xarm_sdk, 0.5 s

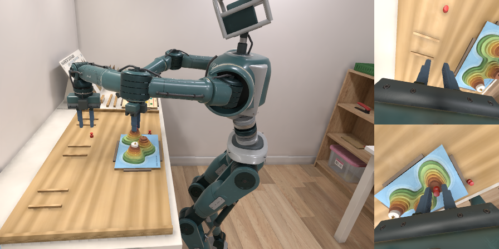R 418 143 88, 0 0 -100, 3 -100 0, 24. L 563 280 133, 0 0 -100, -89 -45 0, 28. Base. Camera 10 1054 574, 18 -89 -42, -97 -24 9
right.set_servo_cartesian([418.4, 142.9, 87.7, 179.8, -0.1, 1.7])
right.set_gripper_position(186)
left.set_servo_cartesian([563.0, 279.7, 133.0, 179.9, 0.2, -63.4])
left.set_gripper_position(214)
base.move(0.0, 0.0, 0.0)

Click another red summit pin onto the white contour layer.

right.set_servo_cartesian([434.6, 125.6, 118.8, 179.8, -0.2, 1.7])
left.set_servo_cartesian([568.6, 269.4, 125.3, 179.9, 0.2, -63.4])
base.move(0.0, -0.1, 0.0)
